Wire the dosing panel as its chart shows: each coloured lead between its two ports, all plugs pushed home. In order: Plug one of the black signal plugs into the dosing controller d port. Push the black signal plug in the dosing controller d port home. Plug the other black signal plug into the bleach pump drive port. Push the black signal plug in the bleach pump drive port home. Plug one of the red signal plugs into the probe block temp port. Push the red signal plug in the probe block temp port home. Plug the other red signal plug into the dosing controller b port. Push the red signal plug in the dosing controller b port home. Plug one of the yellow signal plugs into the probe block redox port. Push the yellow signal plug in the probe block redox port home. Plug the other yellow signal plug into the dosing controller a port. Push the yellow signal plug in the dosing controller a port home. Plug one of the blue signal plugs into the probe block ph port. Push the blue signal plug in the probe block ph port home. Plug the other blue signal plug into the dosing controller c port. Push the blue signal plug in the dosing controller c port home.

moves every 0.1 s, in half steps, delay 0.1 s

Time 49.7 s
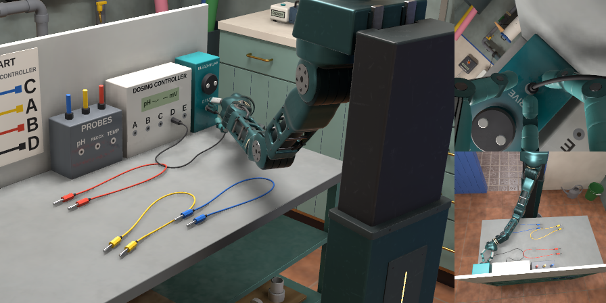C523 R501690788456536582421527446031t500475652i522513652m482510651e534670669

hold
hold
hold
R491498504498508496500
R482496505496516495500
R477494507494520494500
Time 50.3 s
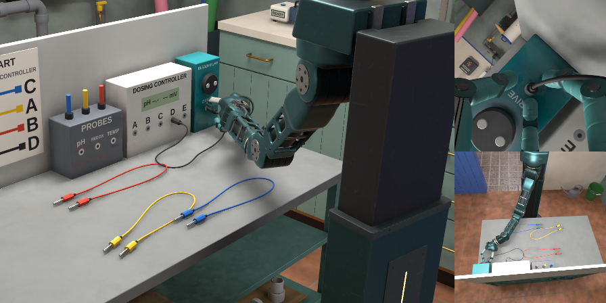C523 R500690788459538583419528448033t500475652i522512653m479512652e533669669

R481496504495518497500
R489496502497510498500
hold
R500500500
Rt500502500i497498500m502499500
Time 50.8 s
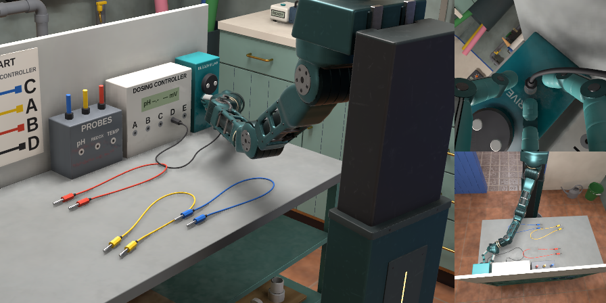C523 R497690789469541586415528455033t500475652i522512653m479512652e527664672

Rt500508500i492495500m507496500
Rt500505500i497498499m503498500
Rt500504499i494496497m506497498
Rt500502500i497498500m502499500
Rt500504501m503498501
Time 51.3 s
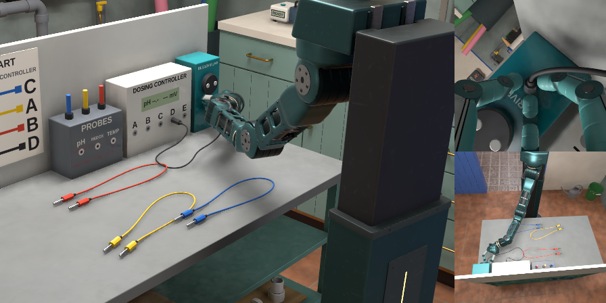C523 R497690789468541585415528455020t500481652i515509651m484509652e527664672

Rt500504501i502501501m502499501
Rt500500499i499499499m501499499
Rt500503498i494496497m504498497
Rt500505497i490494495m507496496
hold
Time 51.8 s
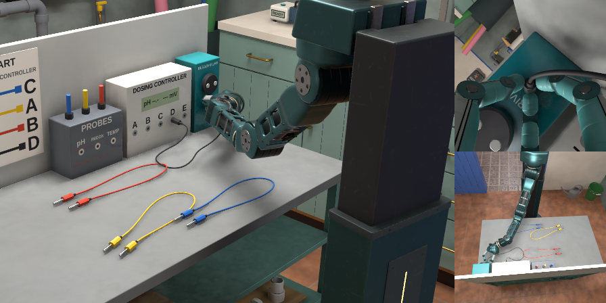C523 R497690789468541585415528455014t500484652i513508652m488507651e527664672

Rt500506497m505497498
Rm504498498
R500500500498502496500
R500498500494504494500i492496497
R497496501493504493500
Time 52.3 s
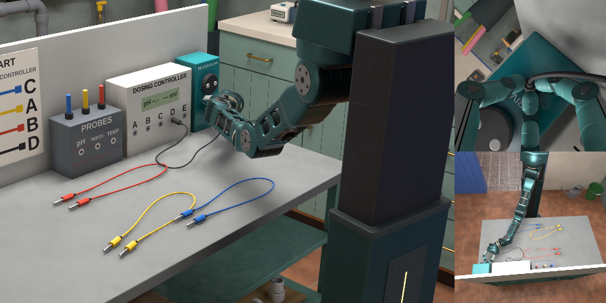C523 R497690789470542585415529455012t500484652i513507652m490506650e527664672

R497496501493504493500
R497496501494504491500
R497496501492506490500
R496496502492506490500
R496496502494504491500i492495496m504497498
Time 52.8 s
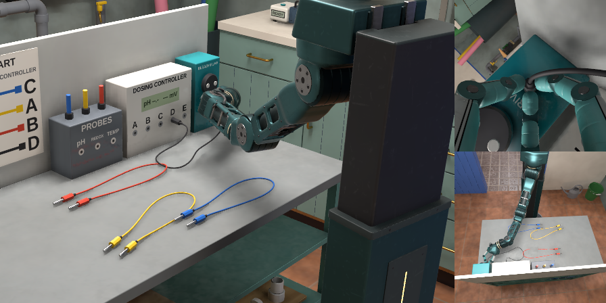C523 R496689789477550583416532457012t500485652i513507652m490506650e524661674

R498498503496502495500t500507497i490494494m506497497
R498500503i489493494m507496497
Rt500508496m507496496
R498502503i489493494
R497502505i489493494
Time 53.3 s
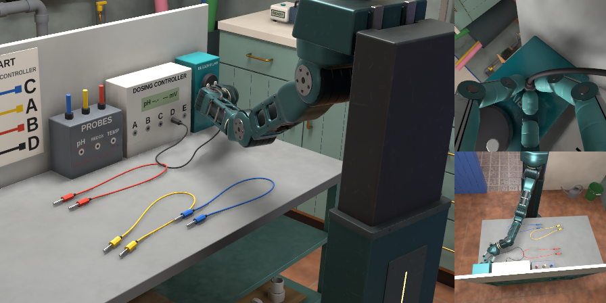C523 R496688789479553582416534457011t500485652i513507652m490506650e522658675

Ri489493494
R497502505
hold
R497502505
R496502507
Rt500508497i489492494m506496497
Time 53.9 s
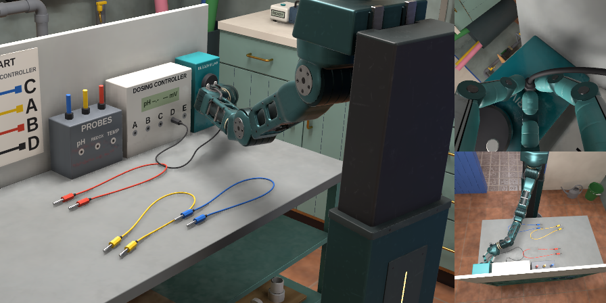C523 R496688789480553582416534457011t500485651i513507652m491505649e522658675

R496502507i489492494
Ri490492494
R496502507i490492494
Ri490492494m505497498
Ri490492494
Ri490492494
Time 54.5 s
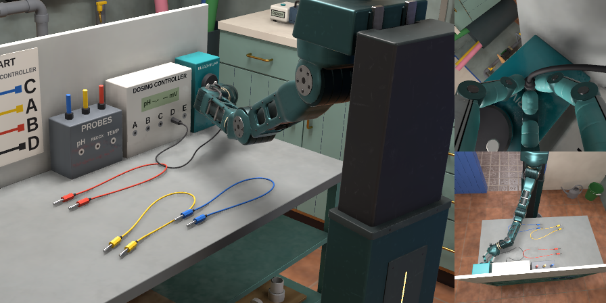C523 R496688789480553582416534457010t500484652i512507652m492505649e522657676

Ri490492494m504497498
Rt500506497i492493496m503498499
R499502502t500502499i497498499m501499500
R503500499t500499500i501500500m499500500
R504498498t500499500i501501500m499501500
R507498497t500498500i501501500m498501500
R509502496504494505500t500498500i502501499m497502500
R514508497510486511500m498501500
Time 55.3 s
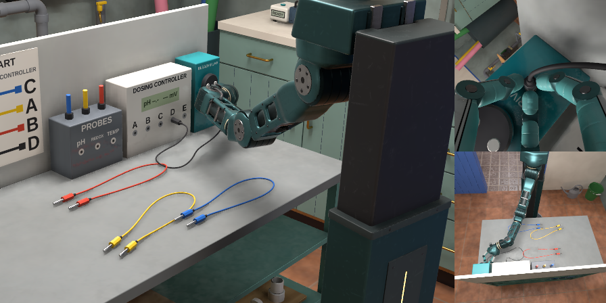C523 R496688789479553582416534457013t500482652i514508653m491505649e523659675

R519512496514480516500t500494500i506504499m493504501
R521512497515478517500i506503500m492505502
R518510495515480517500i505503501m492505503
R513510494512484515500
Rt500499500m497502501
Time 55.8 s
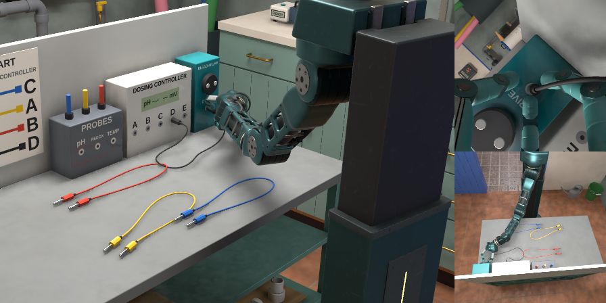C523 R500690788461540583420529448029t500476652i520512652m482510651e532668670

R503502499
hold
hold
R494498501498508499500
R487496501497516498500i499500500
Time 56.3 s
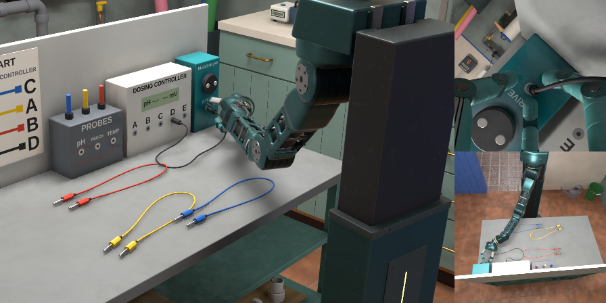C523 R501691788456537582421528446032t500475652i521512652m479512652e534670669

R480496502495524497500i500500501
R477498502494528494500i500500501
R479496503494524494500i501500500
R486496503495518497500i500500499
R494496501497510498500
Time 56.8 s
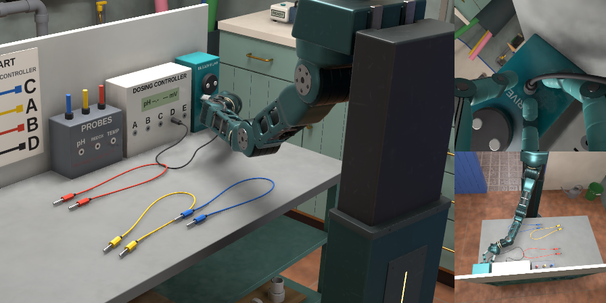C523 R497690789475542588412529462033t500475652i521512653m479512652e525663672

R498498499
hold
Rt500502500i498499500m501499500
Rt500508500i493496500m506496500
Rt500505500i497498500m502499500
Rt500504499i495497498m505497498
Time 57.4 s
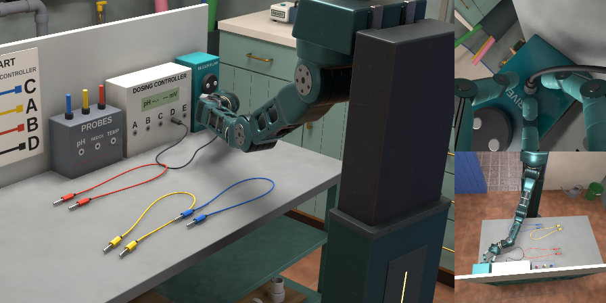C523 R496690789478543588411529464028t500478652i519511652m481511652e523661673

Rt500501500i499499500m501499500
Rt500504501i497498501m503499501
hold
Rt500504500i496498500m503498500
Rt500502499i498499499m502499499
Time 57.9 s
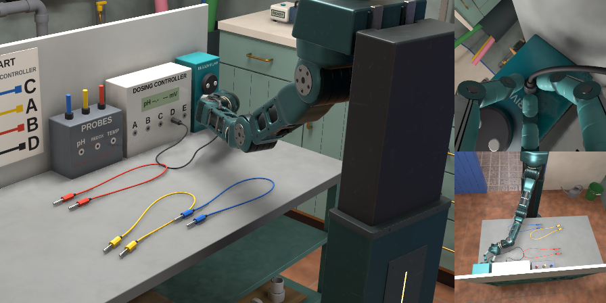C523 R496690789478543588411529464018t500484653i515509653m485509652e523661673

Rt500506497i493496496m506497497
Rt500509495i489493493m509495494
R499498502498500499500t500510495i488493493m510494494
R499496502496498495500m507496496
R499496502494498494500t500506497i493496496m502499499
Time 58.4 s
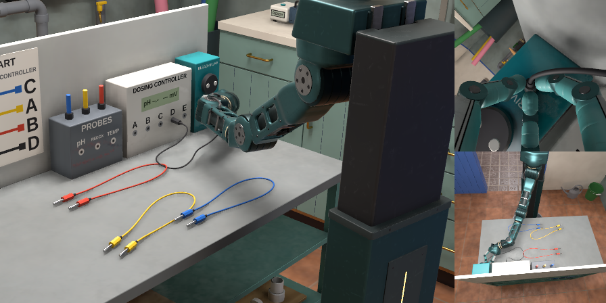C523 R496689789478543587412529463011t500486652i513508652m490506649e523661673

R501498503493496493500
R501496503494496491500i492495496
R500496504492496490500m502499499
R498496503491498492500m502499500
R498496503493498493500i491494495
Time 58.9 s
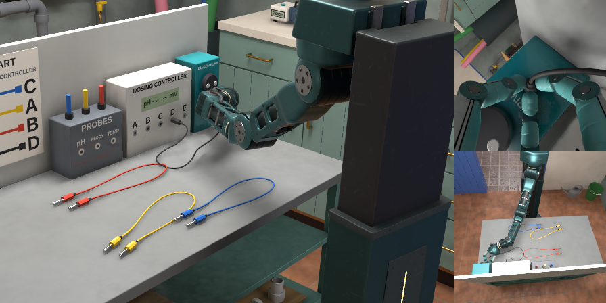C523 R496689789479550584415533459011t500485652i514508652m490506649e523660674

Rt500507497i490494495m504498499
R498502503t500508496i489493494m505497498
Rt500509496i488492494
R497502505i489492494
Ri489492494
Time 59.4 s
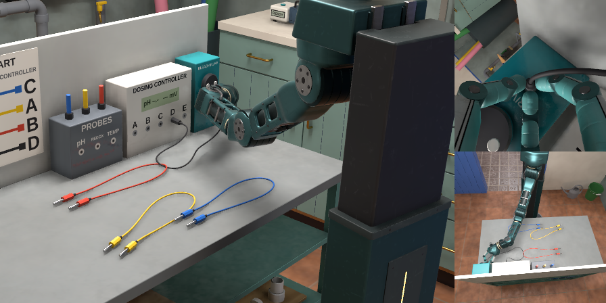C523 R496688789479553582416534457011t500486652i513508652m491505650e522658675

Ri489492494
R496502507i489492494
Ri489492494
Ri489492493
R494504506i489492493
Ri489492494
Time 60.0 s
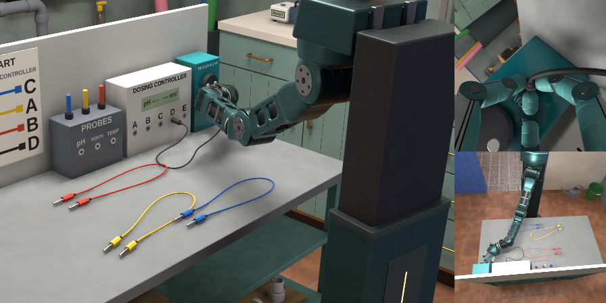C523 R496688789480553582416534457010t500486652i513508652m491505649e522658676

Ri489492494m504498498
R493504507i489492494
Ri489491493
Ri489491494
Ri489491494
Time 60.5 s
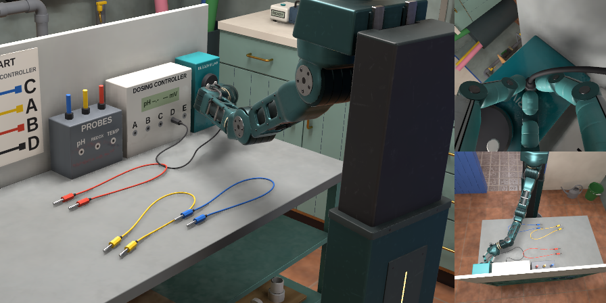C523 R496688789480553582416534458010t500486652i513508652m491505649e522657676

Ri489491494
Ri489491493
Rt500507497i492493495m502499499
R498500503t500502499i497498499m501500500
R503500499t500499500i501500500m499500500
R504498498t500499500i501501500m499501500
R505500496502498501500t500498500i501501500m498501500
R509502496504494505500t500498500i502501500m497502501
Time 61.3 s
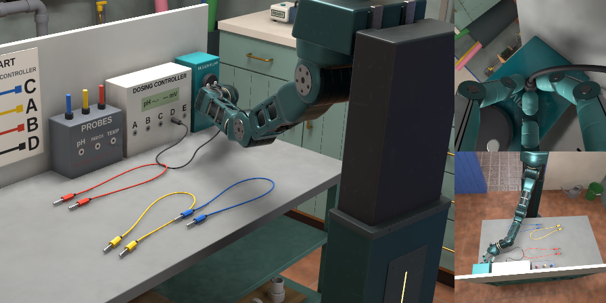C523 R496688789479553582416534457013t500484652i515509652m491505649e522659675

R515506495508488510500m498501500
R518510497514482516500t500493500i505503500m493504502
R521514497517478518500i505503500m492504502
R517512496515480517500m492504502
R512508496510484514500t500498500m495503502
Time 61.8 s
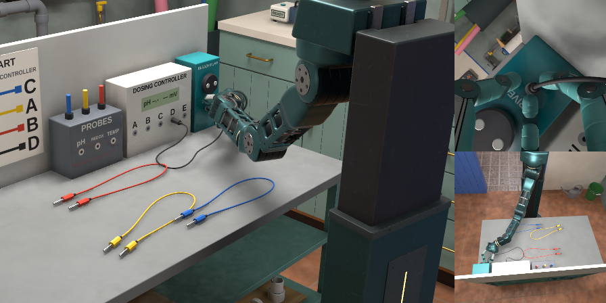C523 R499690788465543583419530450025t500477652i519511652m484509650e530667670

R507504497506490509500
Rm498501501
Ri501501500
hold
hold
hold
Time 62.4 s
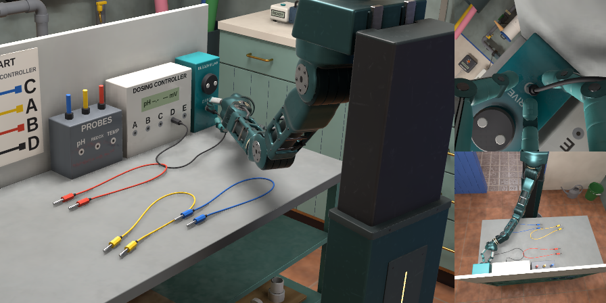C523 R501691788456536582421527445033t500476652i521512652m479512652e534670669

R494498501498508499500
R487496501495518497500m501500500
R480496502493526496500m500500501
R477496502494528494500i499500500m500500501
R480496502496524495500m499500500
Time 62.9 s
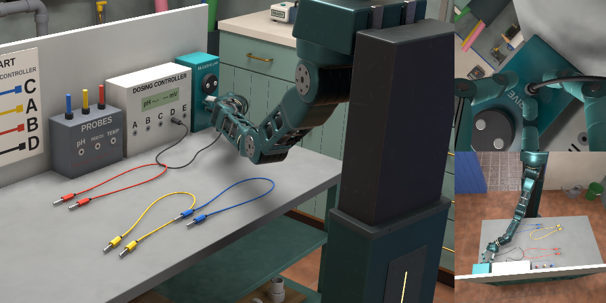C523 R498690788468540586415527455033t500476652i522513652m479512653e529667670

R487496501495518497500
R494498501497510498500m500500499
hold
hold
Rt500502500i498499500m502499500
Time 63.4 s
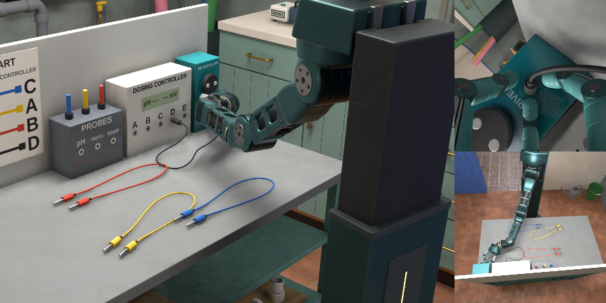C523 R496690789478542588411528464032t500476652i521512652m479512652e523661673

Rt500508500i493496500m507496500
Rt500502500i499499500m501499500
Rt500504499i494496498m506497498
Rt500503500i497498500m503498500
hold
Rt500504501i497498501m502499501
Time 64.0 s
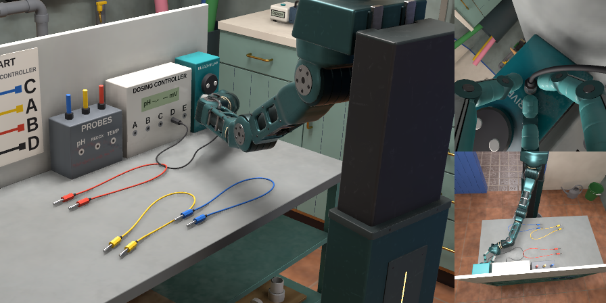C523 R496690789478542588411528464019t500482652i515509652m485509651e523661673

Rt500501500i499499500m501500500
Rt500504498i494497497m505497497
Rt500507496i490494494m509495495
Rt500509495i488493493m510494494
Ri489494494
Rt500505498i493496497m503498499
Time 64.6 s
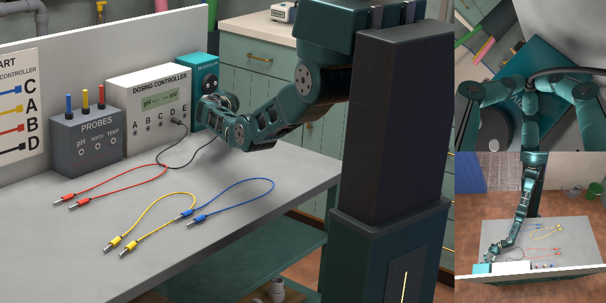C523 R496690789478542588411528464012t500485652i513507652m490506650e523661673

R500500500497500498500
R499498502496498495500
R499498502494498494500i493496496
R501496503493496493500
R500496504492496490500
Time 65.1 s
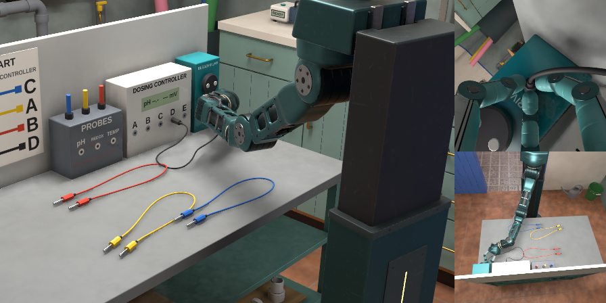C523 R496689789478544587412530463011t500485652i513508652m490506650e523660673

R500496504492496490500
R500496504494496491500i492495495
R500498504494498494500t500506497i491494495m504498498
R498500503496498495500t500507496i490493494m505497497
Rt500508496i490493494m506497497
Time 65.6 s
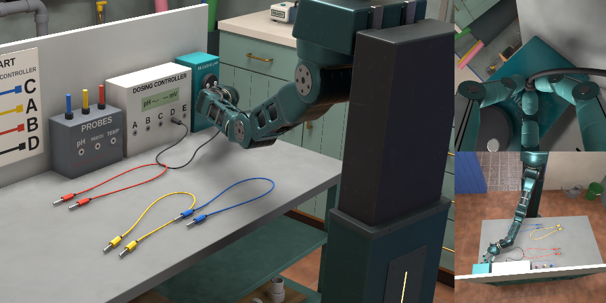C523 R496688789479551583416534458011t500485652i513508652m490506650e523659675

R498502503i490493494
R497502505i490493494
Ri490493494
Ri490493494
R497502505i490493494
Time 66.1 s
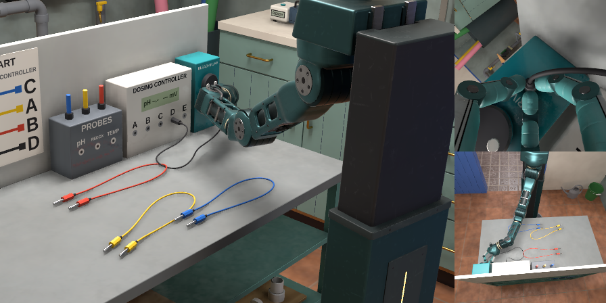C523 R496688789479553582416534457011t500485651i513507651m491505649e522658675

Ri490493494
R494502506i490492494
Ri491492494
Ri491492495m505497498
Ri491492495
R493502507i491492495
Ri491492495m504497498
Ri491492494
